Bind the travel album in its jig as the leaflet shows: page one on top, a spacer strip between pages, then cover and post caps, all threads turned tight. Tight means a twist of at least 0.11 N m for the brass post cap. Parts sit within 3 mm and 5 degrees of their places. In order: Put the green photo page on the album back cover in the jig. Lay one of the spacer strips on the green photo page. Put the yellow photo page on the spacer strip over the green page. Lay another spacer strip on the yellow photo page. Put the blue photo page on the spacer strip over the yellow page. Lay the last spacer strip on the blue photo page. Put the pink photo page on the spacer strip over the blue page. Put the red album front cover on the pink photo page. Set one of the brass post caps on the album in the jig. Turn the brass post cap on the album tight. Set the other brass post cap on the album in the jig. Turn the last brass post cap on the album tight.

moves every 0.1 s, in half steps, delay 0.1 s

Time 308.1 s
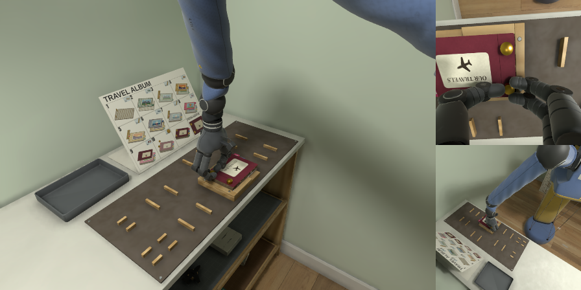C532 R498650442500600500418500443006t500483658i515511660m485511660e490471378

R501496498500606500500
R500496500500606500500
R500496500500598500500
R501496498500588500500e527500525
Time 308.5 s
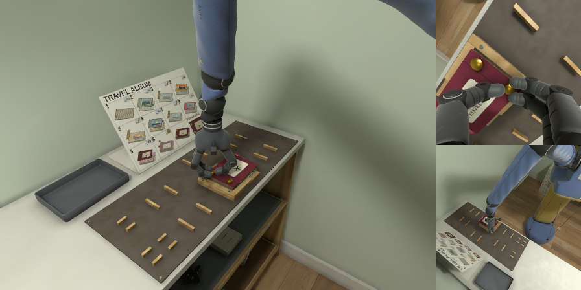C532 R498650442500600500402500518006t500482658i515511660m485511660e502465386

R501496498500554500500
R500496500500518500500
R500496500
hold
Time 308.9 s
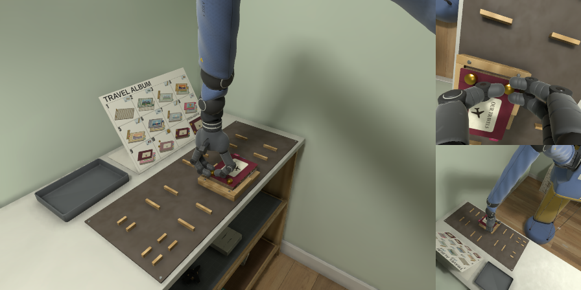C532 R498650441501600500409501541006t500482658i515511660m485510660e504464387

Rt500504498i500496499m500496498e494514504
Rt500501499i500499499m500499499e484516497
R502494501502492501500t500499500i500501500m500501500e471520486
R502494501502464501500t500498500i500502500m500502500e454530473
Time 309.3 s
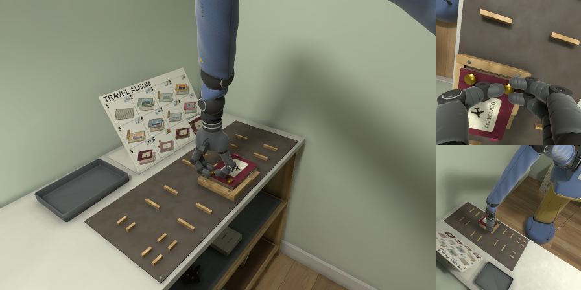C532 R498650442500600500408500540008t500481659i515511661m485511661e500465385

R500494500500432500500t500497500i500503500m500504500
R500496500500414500500t500496500i500504500m500505500
R503498499500404500500i500507499m500507500
R503498499500398500500t500499500i500505499
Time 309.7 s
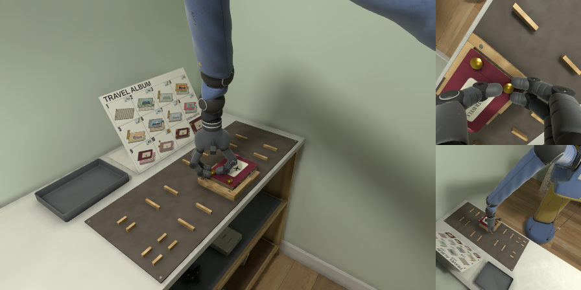C532 R498649442500600500402500481017t500477659i515516661m485516660e489471377

R503496499500396500500t500502500
R500496500500396500500t500503500m500501500
R500496500502396501500
R501498498500396500500e466550477
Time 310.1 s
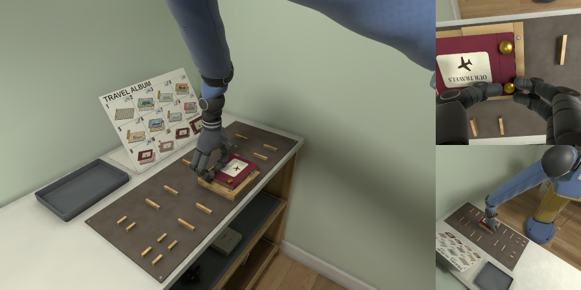C532 R498649442500600500445500416018t500479659i515519660m485519660e479480369

R501498496500396500500
R501496498500398500500
R501496498502398501500e471554479
R501498498502398501500
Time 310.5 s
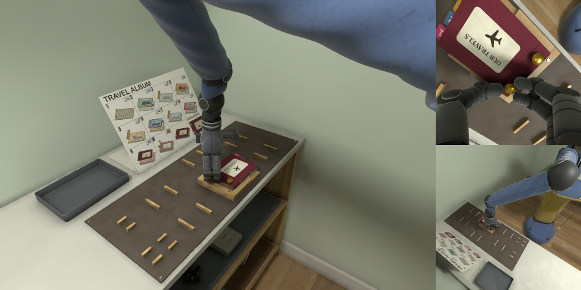C532 R497649442500600500521500402017t500479659i515519660m485519660e471490362

R501498498500398500500
R501498498500398500500e480552484
R501496496500398500500
R502496494500400500500
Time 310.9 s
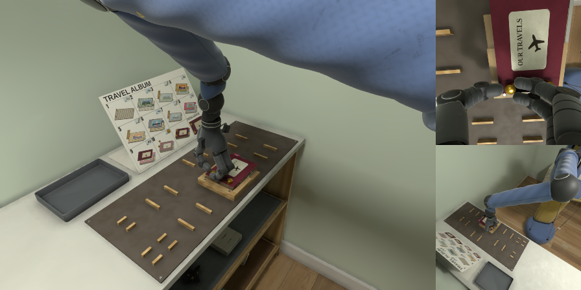C532 R497649442500600500584500446017t500479659i515519660m485519660e466500356

R501498496500404500500e488548492
R501498496500402500500
R503496499499404502500e491544495
R501498496499410502500e499528504
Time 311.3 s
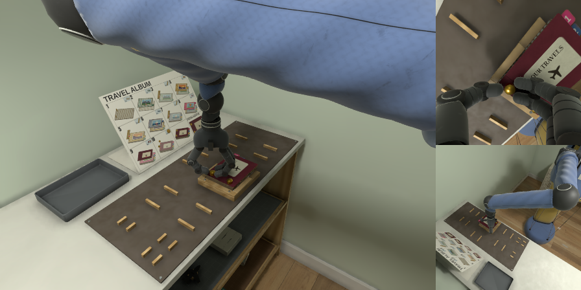C532 R497649442500600500599500517017t500479659i515519660m485519660e462510352

R501498496500416500500
R501496496502412501500e493538491
R501494498502406501500
R503498497500404500500
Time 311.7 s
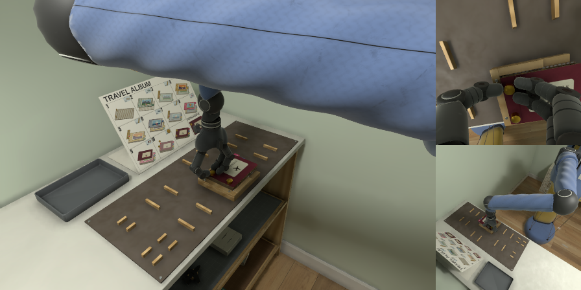C532 R497649442500600500565500576017t500479659i515519660m485519660e460516349

R503500497500404500500
R503496497500402500500e498538499
R503496497500402500500
R504496499500404500500
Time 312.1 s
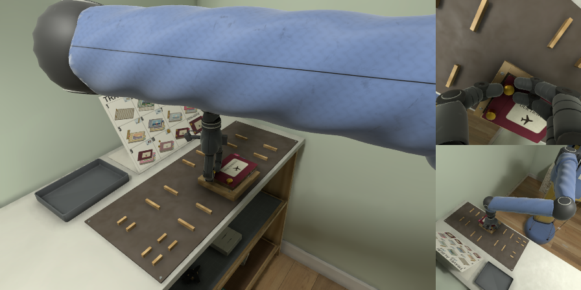C532 R497649442500600500497500600017t500479659i515519660m485519660e459525346

R504498499500402500500e502544501
R503498499500408500500
R503496499500444500500
hold
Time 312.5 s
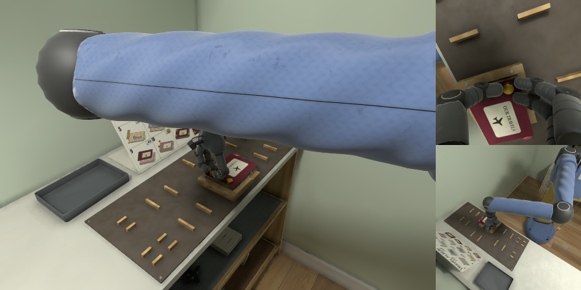C532 R498649442501600500439500580017t500479659i515519660m485519660e459532345

hold
hold
R501498496i500495500m500494500e505488517
Re505482517
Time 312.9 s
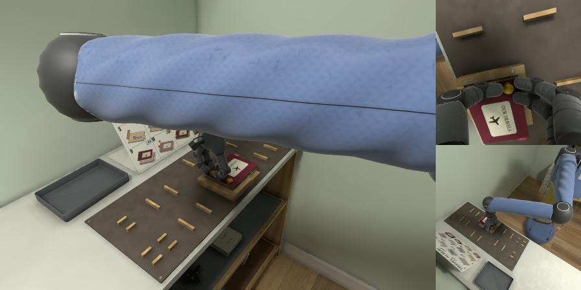C532 R498649442500600500439500579016t500479659i515518660m485518661e459531345

Ri500495500m500494500
R501498498500500500500i500495500m500494500
R501498498i500495500m500494499
Ri500495500m500500499
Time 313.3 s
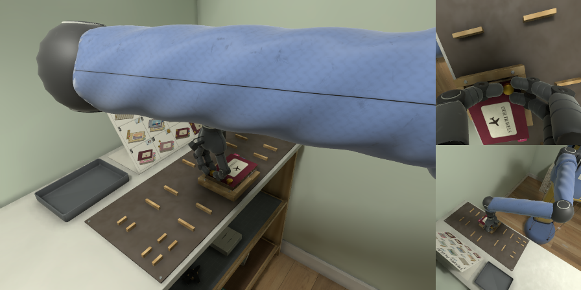C532 R498649442500600500439500579010t500479659i515512660m485511661e459529346

Ri500495500
R503496497500506500500t500503499i500499499m500497499e504492512
R501496496500534500500t500505498i500499498m500494498e506468519
R501496496500564500500m500495498
